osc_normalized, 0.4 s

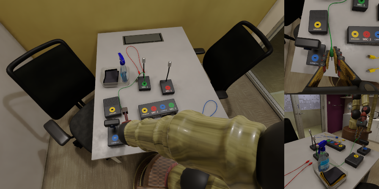R 283 287 138, 40 14 -91, 33 -94 0, 12. Base. Head 3 58. Camera 42 198 856, 53 3 -85, 5 -100 0

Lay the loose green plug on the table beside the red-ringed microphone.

[0.294, -0.003, 0.332, 0.003, -0.012, -0.715, 1.00, 0.000, 0.000, 0.000, 0.000, 0.000]
